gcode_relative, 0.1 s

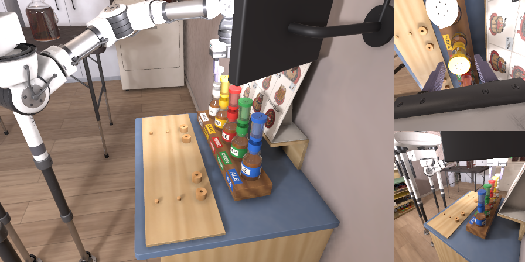R 800 206 250, 0 -1 -100, 98 18 0, 59. Base. Camera 674 -652 606, 3 83 -56, 100 -3 1

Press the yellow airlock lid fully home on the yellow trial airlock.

G91 G1 X0.0 Y0.0 Z0.0 A0.0 B0.0 C0.0 S36.9
